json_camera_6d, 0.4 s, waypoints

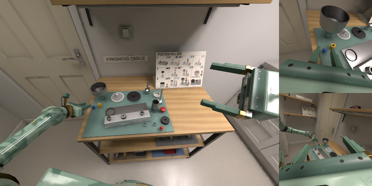R 197 -25 279, -87 -29 39, 42 -86 30, 110. L -348 79 673, 27 -13 95, 94 24 -24, 34. Base. Camera 626, 0 -70 -71
{"right": {"position": [0.197, -0.025, 0.279], "rotation": [-0.246, -0.425, -0.871, 0.421, -0.856, 0.299], "gripper": 0.110}, "left": {"position": [-0.348, 0.079, 0.673], "rotation": [0.197, -0.961, -0.193, 0.941, 0.240, -0.237], "gripper": 0.034}, "base": [0.000, 0.000, 0.000]}

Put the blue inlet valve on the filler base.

{"right": {"position": [0.196, -0.025, 0.278], "rotation": [-0.241, -0.423, -0.873, 0.417, -0.858, 0.300], "gripper": 0.110}, "left": {"position": [-0.350, 0.081, 0.678], "rotation": [0.196, -0.961, -0.195, 0.942, 0.240, -0.236], "gripper": 0.034}, "base": [0.000, 0.000, 0.000]}
